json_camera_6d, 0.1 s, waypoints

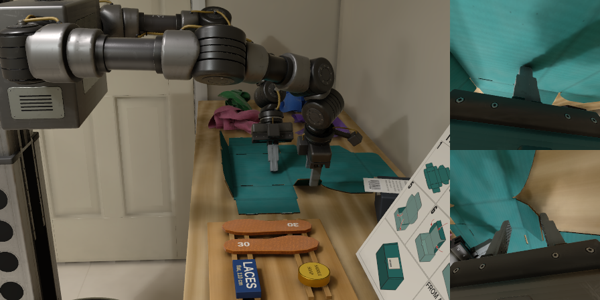R 216 56 1270, 0 71 70, 3 70 -71, 50. L 134 48 1394, 4 98 -19, 100 -4 3, 0. Base. Camera 538, -1 -94 -34
{"right": {"position": [0.216, 0.056, 1.270], "rotation": [0.999, -0.026, 0.022, 0.034, 0.702, -0.712], "gripper": 0.050}, "left": {"position": [0.134, 0.048, 1.394], "rotation": [-0.019, 0.188, 0.982, 0.999, -0.035, 0.026], "gripper": 0.000}, "base": [0.000, 0.000, 0.000]}

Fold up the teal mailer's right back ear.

{"right": {"position": [0.218, 0.035, 1.280], "rotation": [0.999, -0.021, 0.026, 0.034, 0.684, -0.729], "gripper": 0.050}, "left": {"position": [0.132, 0.063, 1.399], "rotation": [-0.025, 0.178, 0.984, 0.999, -0.026, 0.030], "gripper": 0.000}, "base": [0.000, 0.000, 0.000]}
